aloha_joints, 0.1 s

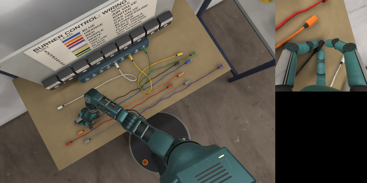R joints -27 30 51 38 -101 -17, 426 366 19, 1 78 -63, 87 31 39, 19, tips 0 -17 151, 17 10 152, -15 9 152. Torso joints 727. Base. Camera 269 62 1281, 11 -6 -99, -51 -86 0
[-0.472, 0.532, 0.886, 0.669, -1.768, -0.305, 0.13, 0.000, -0.017, 0.151, 0.017, 0.010, 0.152, -0.015, 0.009, 0.152, 0.727, 0.000, 0.000, 0.000]

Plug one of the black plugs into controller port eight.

[-0.473, 0.536, 0.870, 0.665, -1.758, -0.307, 0.10, 0.000, -0.017, 0.152, 0.013, 0.008, 0.152, -0.015, 0.009, 0.153, 0.726, 0.000, 0.000, 0.000]
